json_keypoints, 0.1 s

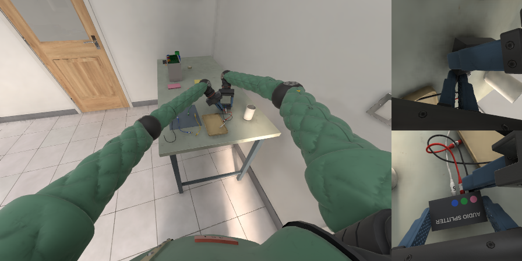R 935 -349 36, -57 9 -82, 16 99 0, 80. L 903 -310 36, -27 -59 -76, -13 -76 64, 7. Camera 148 -16 619, 69 -9 -72, -14 -99 0
{"right": {"points": [1003.0, -360.1, 134.1, 926.8, -398.3, 36.1, 942.5, -299.9, 36.1]}, "left": {"points": [935.8, -238.7, 127.6, 901.6, -319.6, 44.8, 905.0, -299.4, 27.9]}}

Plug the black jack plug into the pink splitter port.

{"right": {"points": [1002.3, -360.9, 133.9, 926.8, -394.0, 35.9, 940.9, -305.5, 36.0]}, "left": {"points": [938.0, -238.2, 127.2, 904.1, -316.6, 42.3, 906.6, -301.3, 29.6]}}
